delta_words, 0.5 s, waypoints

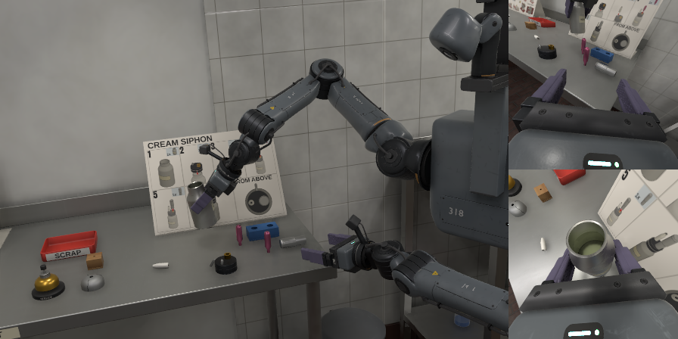R -196 526 1363, -67 72 18, 17 -9 98, 70. L 121 593 1164, -68 15 72, 73 0 68, 94. Base. Camera 1504, -2 31 95, 100 8 0

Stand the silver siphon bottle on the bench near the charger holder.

R right 31 up 68 near 51 tipaway 7 ccw 35 tipright 21 close 10 L right 0 B500500500
